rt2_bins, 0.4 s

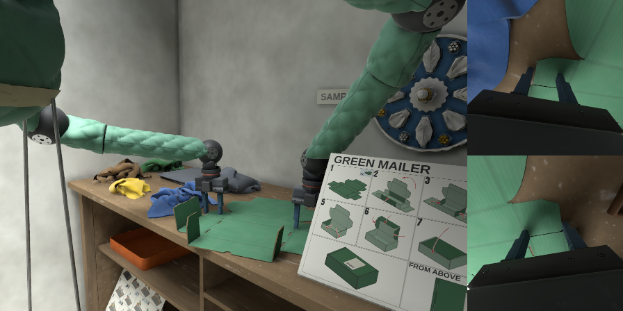R 672 -532 15, 1 6 -100, -18 -98 -6, 66. L 752 -202 14, -1 -6 -100, -19 -98 6, 46. Base. Camera -294 -523 379, 96 23 -15, 23 -97 1

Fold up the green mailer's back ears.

0 125 134 128 129 129 112 103 144 126 128 129 128 111 152 128 128 128
